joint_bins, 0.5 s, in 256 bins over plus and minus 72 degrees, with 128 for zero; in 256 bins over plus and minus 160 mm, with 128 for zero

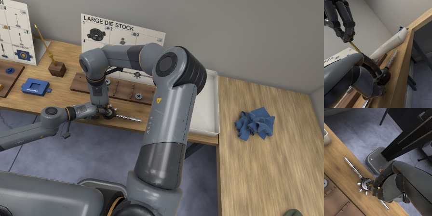R joints 110 31 -122 85 -48 59 39, 496 6 180, 46 10 -88, -86 -20 -47, 0, tips 17 38 123, 24 54 123, 6 54 124, -13 42 57. L joints 6 43 -51 95 -46 7 75, 475 36 29, 33 -39 -86, -51 69 -51, 30, tips 17 -24 123, 26 -70 125, 6 -71 125, -13 -40 67. Torso joints 747. Base. Camera 112 -178 882, 48 -8 -87, 15 -97 18

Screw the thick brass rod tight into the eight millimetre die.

134 124 115 127 152 106 220 0 128 128 128 128 128 128 128 128 128 128 128 128 128 128 128 128 128 128 127 69 128 128 128 128 128 128 128 128 128 128 128 128 129 128 128 128
